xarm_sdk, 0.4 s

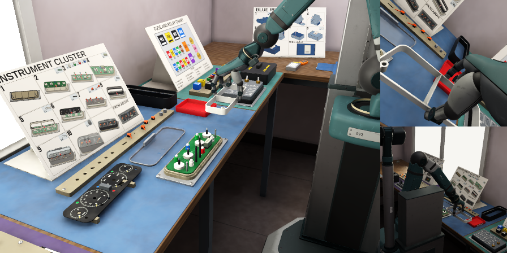R 60 -444 101, 0 0 -100, -4 -100 0, 47, tips 15 4 124, 15 88 123, 6 44 64. Base. Camera 1118 -99 514, -82 -37 -43, -41 91 -1
arm.set_servo_cartesian([59.5, -444.5, 100.7, -180.0, 0.0, -2.1])
arm.set_gripper_position(416)
arm.move_thumb(14.9, 3.9, 124.3)
arm.move_index(15.3, 87.5, 123.1)
arm.move_middle(6.4, 44.3, 63.5)
base.move(0.0, 0.0, 0.0)

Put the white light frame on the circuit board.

arm.set_servo_cartesian([59.6, -444.4, 100.7, -180.0, 0.0, -2.1])
arm.set_gripper_position(282)
arm.move_thumb(15.0, 18.0, 124.1)
arm.move_index(16.0, 74.3, 122.2)
arm.move_middle(6.5, 44.4, 63.2)
base.move(12.8, 0.0, 0.0)
